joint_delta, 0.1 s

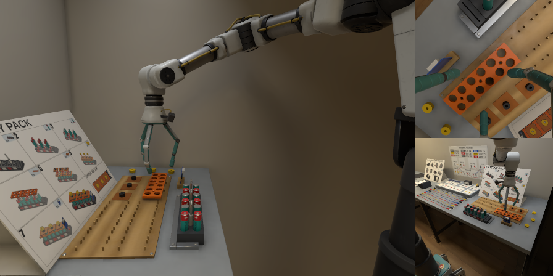R joints 93 65 -120 98 90 -63 16, 518 -442 92, -4 3 -100, 96 29 -3, 90, tips 0 -51 200, 44 26 200, -44 26 200. Torso joints 520. Base. Camera 405 304 351, -8 -98 -21, -100 7 5

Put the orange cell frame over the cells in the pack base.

R506489469484482535659501t500500500i500500500m500500500 T495 B500500500
